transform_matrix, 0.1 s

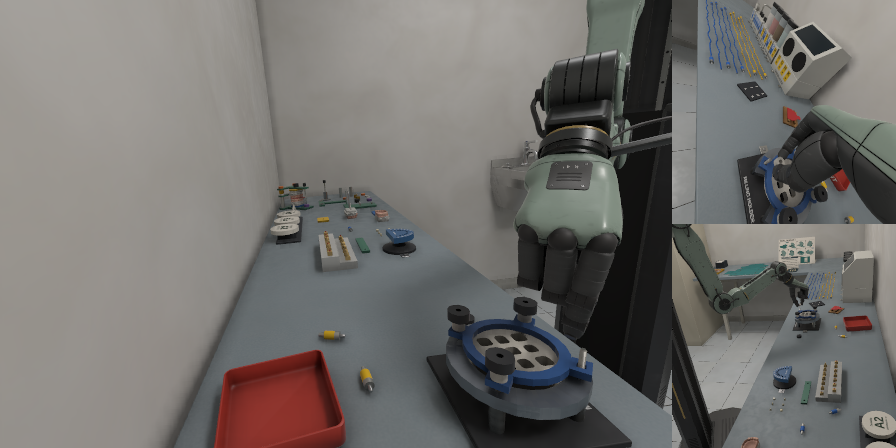R 586 208 124, 0 0 -100, 93 37 0, 2, tips 19 42 148, 21 71 150, 8 54 76, -14 51 68. Camera 929 355 317, -44 -86 -25, -88 48 -8
matrix: -0.369 0.930 0.003 0.586 0.930 0.369 0.000 0.208 -0.001 0.003 -1.000 0.124; gripper: 0.002; thumb: 0.019 0.042 0.148; index: 0.021 0.071 0.150; middle: 0.008 0.054 0.076; ring: -0.014 0.051 0.068

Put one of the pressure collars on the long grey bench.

matrix: -0.368 0.930 0.001 0.572 0.930 0.368 -0.001 0.162 -0.001 0.001 -1.000 0.129; gripper: 0.000; thumb: 0.020 0.051 0.145; index: 0.022 0.061 0.147; middle: 0.008 0.053 0.076; ring: -0.014 0.051 0.067
